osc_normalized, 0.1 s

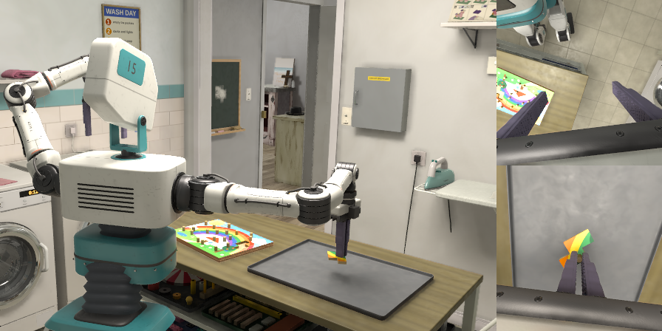R 302 -608 86, 0 0 -100, 90 -44 0, 9. L 356 236 405, 0 0 -100, 0 100 0, 128. Base. Camera -1274 -708 697, 95 25 -21, 26 -97 2

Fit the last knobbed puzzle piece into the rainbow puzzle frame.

[0.030, 0.070, 0.000, -0.002, -0.001, 0.109, 0.99, 0.000, 0.000, 0.000, 0.000, 0.000, 0.000, -1.00, 0.000, 0.000, 0.000]
